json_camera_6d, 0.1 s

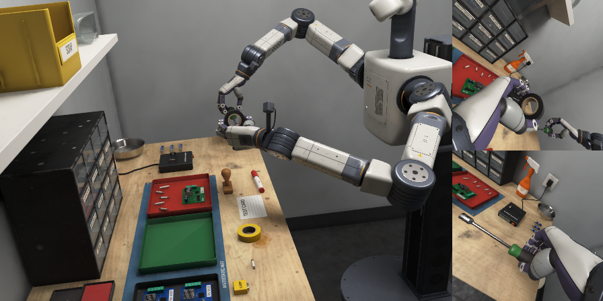R 22 -147 1692, 11 96 25, -99 14 -10, 24, tips 16 27 124, 21 65 126, 4 67 125, -12 66 121, -27 62 109. L 25 -88 1335, -11 -42 90, 97 -24 1, 54, tips 14 -11 124, 24 -80 126, 6 -80 126, -11 -43 56, -22 -42 51. Base. Camera 684, -9 -91 -40
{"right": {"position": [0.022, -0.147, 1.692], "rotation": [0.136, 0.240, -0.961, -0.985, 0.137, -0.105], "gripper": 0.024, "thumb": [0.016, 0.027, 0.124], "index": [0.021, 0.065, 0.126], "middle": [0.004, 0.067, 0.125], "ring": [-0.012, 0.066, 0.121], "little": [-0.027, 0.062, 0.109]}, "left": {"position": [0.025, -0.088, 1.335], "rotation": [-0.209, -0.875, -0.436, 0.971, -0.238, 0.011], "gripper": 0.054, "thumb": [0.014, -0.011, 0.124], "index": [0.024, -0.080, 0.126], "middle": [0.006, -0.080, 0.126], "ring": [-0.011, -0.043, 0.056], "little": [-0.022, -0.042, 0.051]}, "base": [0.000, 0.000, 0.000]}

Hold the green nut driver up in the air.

{"right": {"position": [0.030, -0.159, 1.674], "rotation": [0.138, 0.124, -0.983, -0.982, 0.146, -0.119], "gripper": 0.010, "thumb": [0.018, 0.054, 0.114], "index": [0.020, 0.049, 0.120], "middle": [0.004, 0.057, 0.122], "ring": [-0.012, 0.063, 0.121], "little": [-0.027, 0.062, 0.109]}, "left": {"position": [0.037, -0.104, 1.368], "rotation": [-0.246, -0.865, -0.438, 0.957, -0.287, 0.031], "gripper": 0.039, "thumb": [0.015, -0.033, 0.121], "index": [0.022, -0.070, 0.124], "middle": [0.006, -0.069, 0.123], "ring": [-0.010, -0.043, 0.056], "little": [-0.022, -0.042, 0.051]}, "base": [0.000, 0.000, 0.000]}
